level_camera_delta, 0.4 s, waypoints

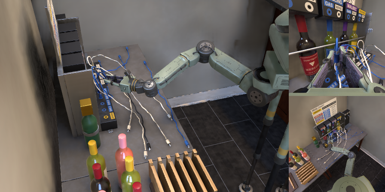R -217 939 1325, -91 6 42, 42 -1 91, 14. Base. Camera 1924, -2 62 78, 100 3 0

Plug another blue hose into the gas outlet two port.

R471573485500471501486 B500500500
